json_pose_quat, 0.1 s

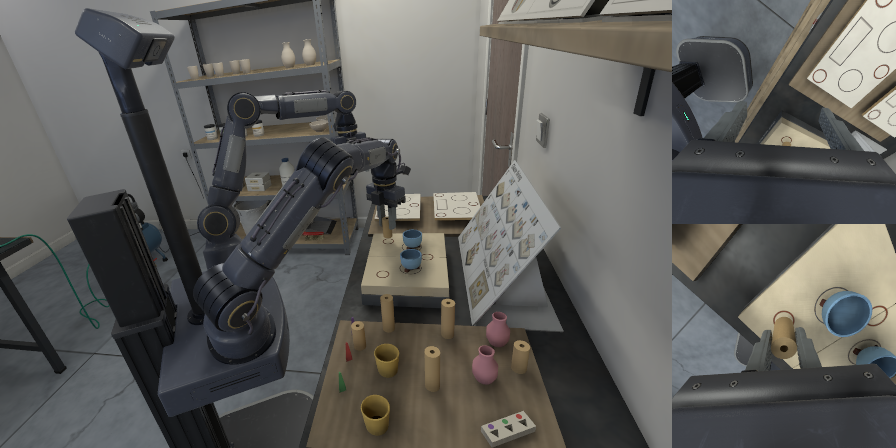R 539 41 127, 0 -1 -100, 41 -91 1, 28. L 522 261 236, 0 -10 -99, 100 -5 0, 90. Base. Camera 130 -880 644, 23 86 -45, 94 -32 -12
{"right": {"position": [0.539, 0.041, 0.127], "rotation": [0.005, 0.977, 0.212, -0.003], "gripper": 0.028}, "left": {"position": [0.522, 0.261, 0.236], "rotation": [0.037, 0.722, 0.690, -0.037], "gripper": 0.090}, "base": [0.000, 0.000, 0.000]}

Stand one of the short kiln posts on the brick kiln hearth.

{"right": {"position": [0.539, 0.041, 0.126], "rotation": [0.005, 0.977, 0.213, -0.001], "gripper": 0.017}, "left": {"position": [0.522, 0.260, 0.236], "rotation": [0.036, 0.722, 0.690, -0.036]}, "base": [0.000, 0.000, 0.001]}
